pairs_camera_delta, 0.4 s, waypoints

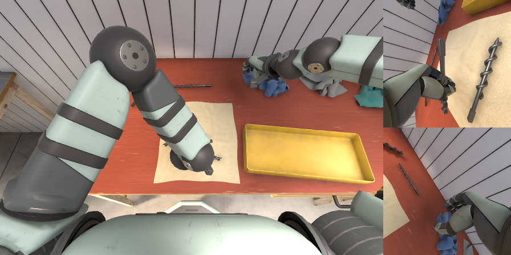R 200 -175 640, -4 35 94, -26 -91 33, 42, tips 13 12 104, 18 67 105, 3 67 105, -10 67 102. L -19 60 651, -24 39 89, -29 84 -45, 0, tips 13 -34 104, 18 -42 105, 4 -41 104, -10 -47 101. Base. Head 0 62. Camera 1515, 0 -47 -88

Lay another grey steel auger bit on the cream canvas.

R: position x=+0 y=-1 z=+0 rotation rx=+0.0 ry=+0.1 rz=+0.0 thumb thumb_x=+0 thumb_y=+0 thumb_z=+0 index index_x=+0 index_y=+0 index_z=+0 middle middle_x=+0 middle_y=+1 middle_z=+0 ring ring_x=+0 ring_y=+0 ring_z=+0 | L: position x=+28 y=+11 z=+12 rotation rx=-0.4 ry=+3.4 rz=+2.2 thumb thumb_x=+1 thumb_y=-6 thumb_z=-2 index index_x=-1 index_y=+3 index_z=-1 middle middle_x=+0 middle_y=+0 middle_z=+0 ring ring_x=+0 ring_y=+2 ring_z=-1 | base forward=+0 left=+0 turn_left=+0.0 | head pan=+0.1 tilt=-0.1
